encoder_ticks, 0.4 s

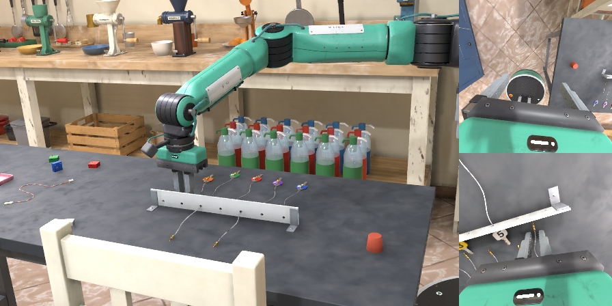R joints 97 68 -114 63 -80 76 -8, 592 -679 12, -2 0 -100, 1 -100 0, 16. L joints 105 10 -88 76 -77 97 -113, 622 -32 242, 0 0 -100, 0 -100 0, 110. Torso joints 540. Camera 1494 23 506, -80 -51 -33, -52 85 -6
3154,2821,747,2764,1142,2916,1961,16,3237,2161,1044,2908,1169,3157,761,110,540

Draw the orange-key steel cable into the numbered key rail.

3152,2820,748,2761,1144,2916,1954,0,3237,2160,1044,2907,1169,3157,761,110,540
